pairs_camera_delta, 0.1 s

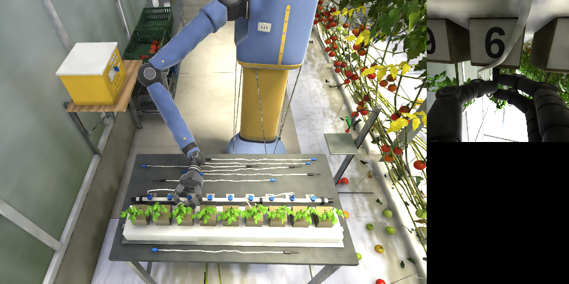R -128 288 1185, -18 77 -61, 98 11 -16, 0, tips 0 -12 158, 15 9 158, -15 2 159. Base. Camera 2056, -4 -64 -77

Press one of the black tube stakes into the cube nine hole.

position x=-2 y=+1 z=+3 rotation rx=-0.1 ry=-0.1 rz=+0.1 thumb thumb_x=+0 thumb_y=+1 thumb_z=-3 index index_x=+0 index_y=+1 index_z=-1 middle middle_x=+0 middle_y=+6 middle_z=-2 | base forward=+0 left=+0 turn_left=+0.0
